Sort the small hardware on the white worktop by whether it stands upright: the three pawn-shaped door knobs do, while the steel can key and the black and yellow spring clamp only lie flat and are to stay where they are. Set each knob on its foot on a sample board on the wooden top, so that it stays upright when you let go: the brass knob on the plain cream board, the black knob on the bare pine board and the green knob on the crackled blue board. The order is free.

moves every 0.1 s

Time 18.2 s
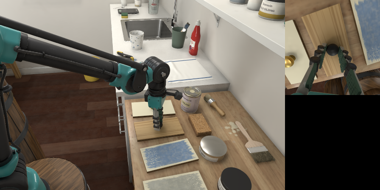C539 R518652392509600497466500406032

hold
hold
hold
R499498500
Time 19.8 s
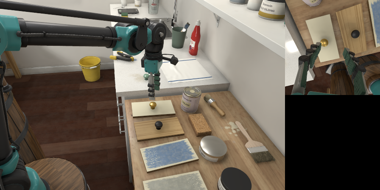C539 R514628419507600497466499406062

R492499554502500502500
R491500554502500502500
R492501555502500502500
R492502555
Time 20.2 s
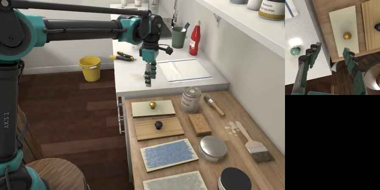C539 R511628443504600498466499406062

R492505554501500502500
R492507552502500502500
R493508547502500502500
R493508541
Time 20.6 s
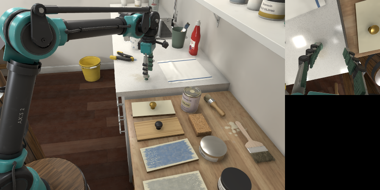C539 R508631465501600499466499406062

R495506531501500501500
R496504521
R498501510
hold
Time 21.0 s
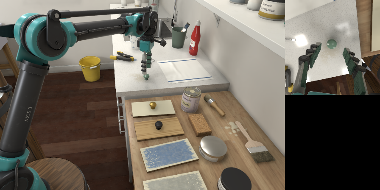C539 R507634475500600499466499406062

hold
R499500499
R499506500
R499512500
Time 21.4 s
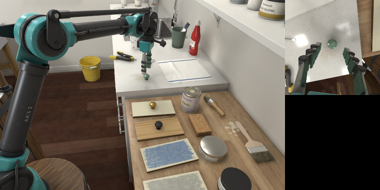C539 R507635475500600500466500406062

R499517499
R499519499
R500515499
R499510500
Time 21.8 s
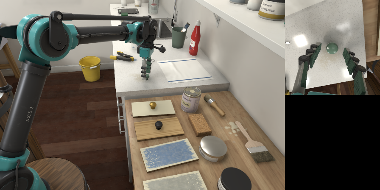C539 R507643475500600500466500406062

R499505499
hold
hold
R499498500500500500462
hold
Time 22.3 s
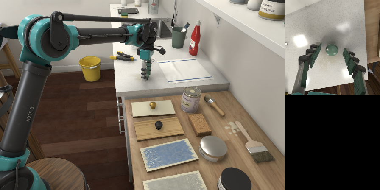C539 R507645475500600500466500406062

hold
hold
hold
hold
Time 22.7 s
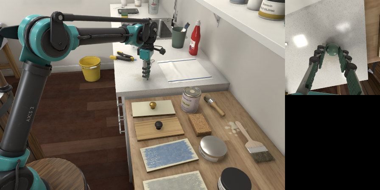C539 R507645475500600500466500406033

hold
hold
R499496499
R499487499500500500490
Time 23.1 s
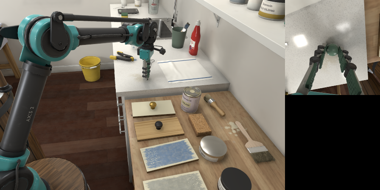C539 R507645475500600500466500406032

R499477498
R500472493
R502474487
R501484490
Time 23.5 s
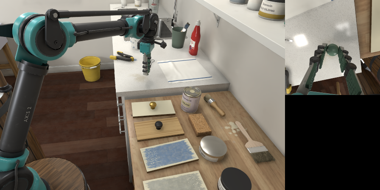C539 R508634472500600500466500406032

R500494496
R499499500500500500500
R499499500
R499498499
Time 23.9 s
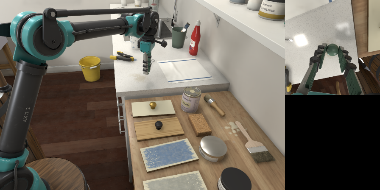C539 R508633472500600500466500406032

hold
hold
hold
R501495488
R504492476
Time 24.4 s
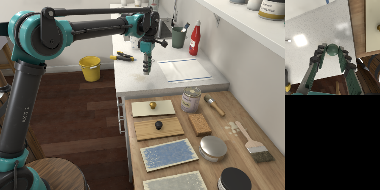C539 R509632468500600500466500406032

R506488463
R507487455
R508488448
R508491446
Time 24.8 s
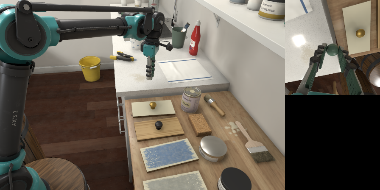C539 R512628448500600501466501406032

R508494445
R509496445
R509498445
R508499445
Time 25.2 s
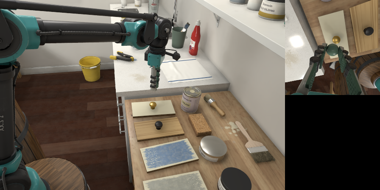C539 R516627425500600501466501406032

R508499445
R508499445
R508499445
R509499445
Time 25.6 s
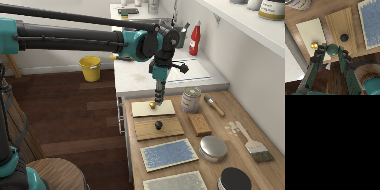C539 R519627401500600501466501406032

R509499444
R508500444
R508504445
R508509447
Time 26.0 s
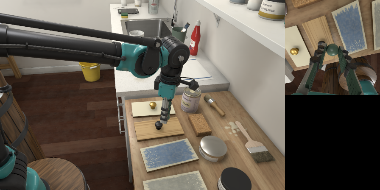C539 R523629377500600501466501406032

R508517451
R507525457
R505531469
R503533481
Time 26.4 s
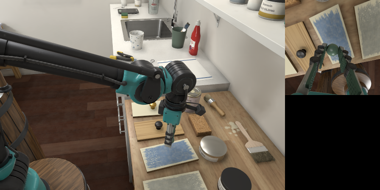C539 R526641361500600501466501406032

R502530491
R500525497
R499518500
R499511500
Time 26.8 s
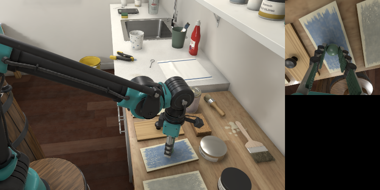C539 R526651359500600500466500406032

hold
R499500500
hold
hold
R499499500
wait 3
R499499500500500500530
hold
hold
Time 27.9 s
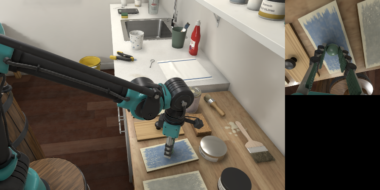C539 R526652359500600500466500406032

hold
hold
hold
hold
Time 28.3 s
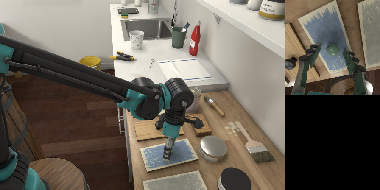C539 R526652359500600500466500406062

hold
R499496500
R500489500
R499479500
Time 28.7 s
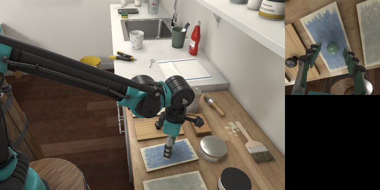C539 R526649359500600500466500406062

R498469499
R493462498500500500540
R485459496500500500540
R478460495500500500540
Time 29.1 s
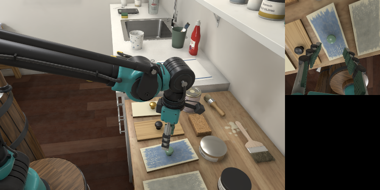C539 R523635359500600500466500406062

R474467493500500499540
R474475493500500499540
R479482495500500500536
R486488497
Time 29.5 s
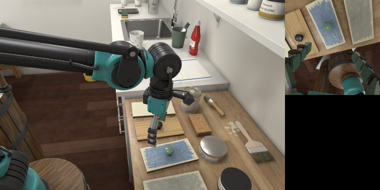C539 R513623356500600500466500406113

R493494498
R497498499
R499499500
hold
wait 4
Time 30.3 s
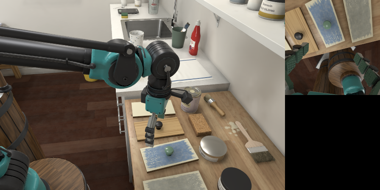C539 R512622356500600500466500406116

R499499501
hold
hold
hold
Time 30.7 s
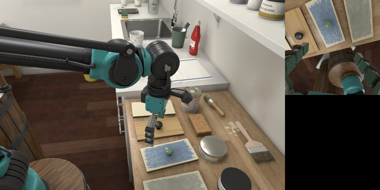C539 R512623356500600500466500406116

hold
hold
hold
hold
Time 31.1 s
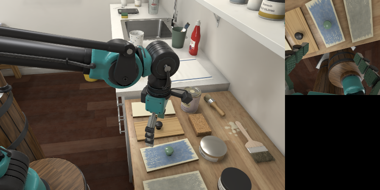C539 R512623356500600500466500406116

hold
hold
hold
hold
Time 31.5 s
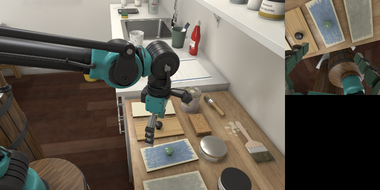C539 R512623356500600500466500406116

done
